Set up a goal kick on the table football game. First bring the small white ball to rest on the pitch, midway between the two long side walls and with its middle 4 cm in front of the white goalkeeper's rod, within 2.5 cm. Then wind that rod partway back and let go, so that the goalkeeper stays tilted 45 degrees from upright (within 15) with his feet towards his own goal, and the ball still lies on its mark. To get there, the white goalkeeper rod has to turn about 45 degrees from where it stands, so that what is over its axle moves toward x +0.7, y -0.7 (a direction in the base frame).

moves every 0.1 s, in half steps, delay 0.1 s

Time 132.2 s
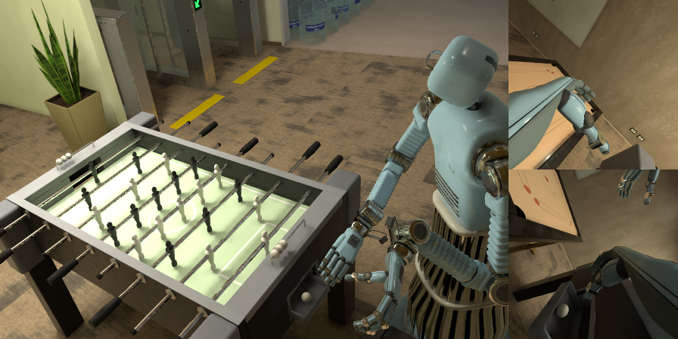C536 R527811517441580506461478410049t516556628i525622627m506622627r489623622l473626606e604766614 L535748443404529502497484599108t516477626i525345627m507345627r489344622l472344603e637773468

R473564493517512521500
R483540495511506513500
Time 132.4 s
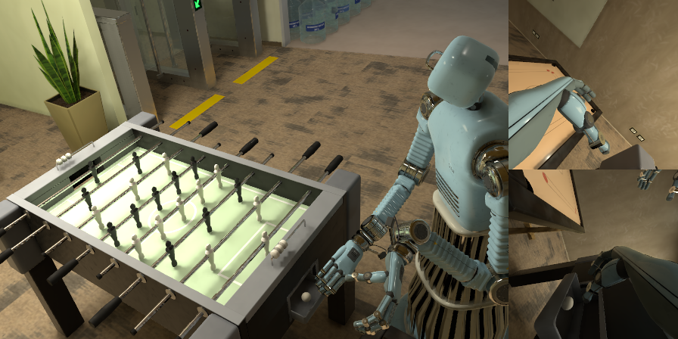C536 R522821516433572517457482411049t516556628i525622627m506622627r489623622l473626606e616774596 L535748443404529502497484599108t516477626i525345627m507345627r489344622l472344603e637773468

R488522499506504508500
R492510498503502505500
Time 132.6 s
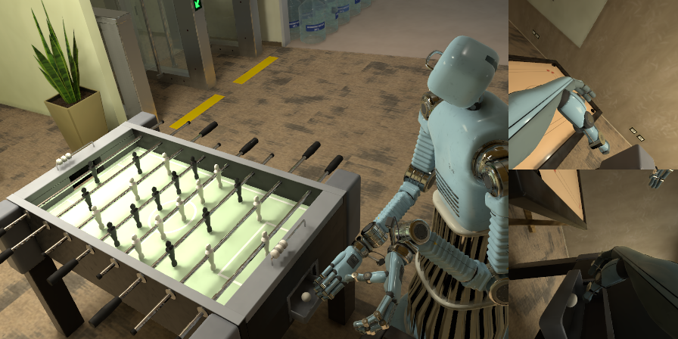C536 R521823516432570519457482411049t516556628i525622627m506622627r489623622l473626606e617774593 L535748443404529502497484599108t516477626i525345627m507345627r489344622l472344603e637773468

R496504499501500502500
hold
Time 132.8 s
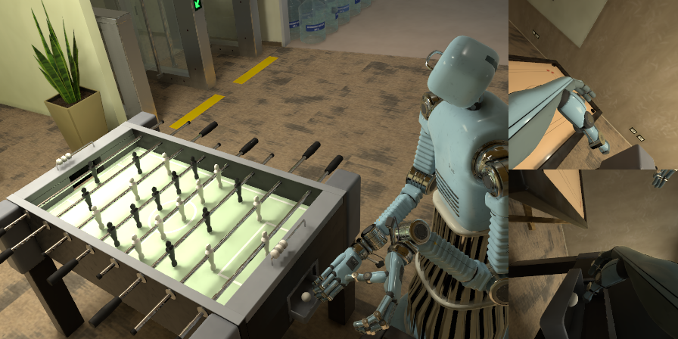C536 R521824516431569520457483412049t516556628i525622627m506622627r489623622l473626606e619775590 L535748443404529502497484599108t516477626i525345627m507345627r489344622l472344603e637773468

hold
hold
R489508503501502498500
